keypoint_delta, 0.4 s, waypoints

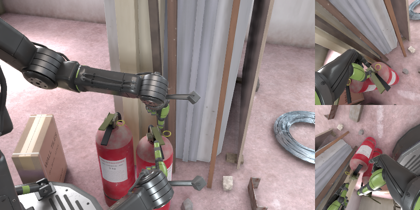R 4 632 561, -6 8 100, 2 100 -8, 69, tips 15 -10 123, 15 104 124, 6 44 74, -10 40 66, -22 39 59. L 19 593 683, -1 100 1, -12 0 -99, 3, tips 15 -34 124, 16 -60 125, 6 -44 74, -10 -40 66, -21 -39 59. Camera 1060, 1 61 79, 100 -1 0

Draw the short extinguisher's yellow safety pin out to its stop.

R500500500500496500501505499t500500500i500500500m500500500r500500500l501500499 L515553494501501498502500507t500501499i500499500m500500500r500500499l500500500
